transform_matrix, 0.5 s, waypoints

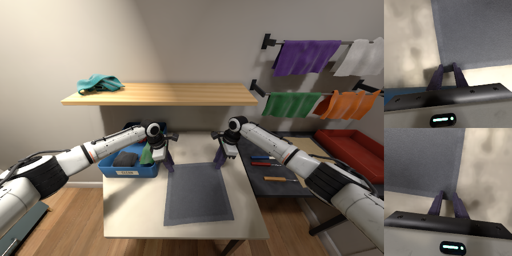R 569 -131 21, -2 22 -98, 100 7 0, 31. L 552 104 21, 2 -22 -97, -100 -8 0, 31. Base. Head 0 38. Camera 157 0 577, 79 0 -61, 0 -100 0
right matrix: -0.072 0.997 -0.018 0.569 0.973 0.074 0.217 -0.131 0.217 -0.002 -0.976 0.021; gripper: 0.031
left matrix: 0.077 -0.997 0.015 0.552 -0.972 -0.078 -0.223 0.104 0.223 0.002 -0.975 0.021; gripper: 0.031
base: 0.000 0.000 0.000
head: -0.002 0.659

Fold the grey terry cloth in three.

right matrix: -0.072 0.997 -0.018 0.569 0.974 0.074 0.216 -0.131 0.217 -0.002 -0.976 0.016
left matrix: 0.077 -0.997 0.017 0.553 -0.972 -0.078 -0.223 0.104 0.224 0.001 -0.975 0.016
